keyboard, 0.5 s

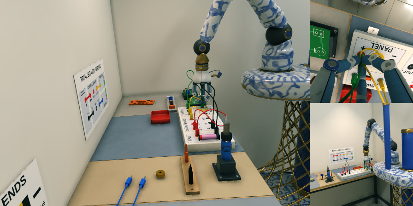R 200 363 1095, -1 100 0, -26 0 -96, 5, tips 0 -11 146, 8 4 146, -9 6 146. Base. Camera 1234, -3 31 95, 100 8 0

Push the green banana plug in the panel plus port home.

> r6 x5 thumb 0 -7 1 index 7 5 2 middle -7 3 2
